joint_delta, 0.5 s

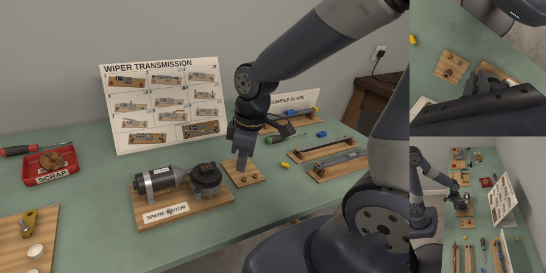R joints -16 16 120 0 45 -33, 334 76 981, 0 0 -100, -75 66 -1, 8. Torso joints 550. Base. Camera -22 348 1359, 75 -35 -56, -40 -92 4

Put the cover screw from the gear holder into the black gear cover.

R321562420507520674493
